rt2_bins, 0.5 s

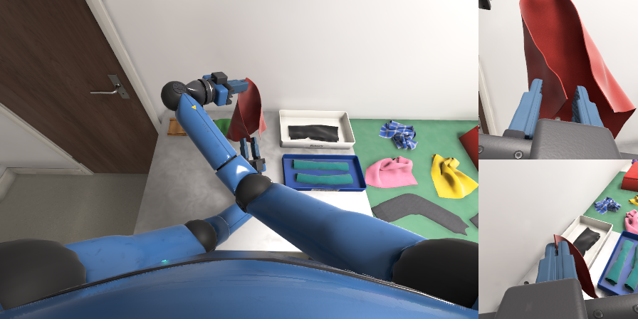R 633 -12 429, 54 -78 -31, -80 -59 8, 2. L 557 -34 232, 85 16 50, 40 -81 -43, 38. Base. Head 0 60. Camera 97 0 896, 50 0 -87, 0 -100 0

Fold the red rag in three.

0 128 128 128 128 128 128 255 128 128 129 128 128 128 197 128 128 128 128 128
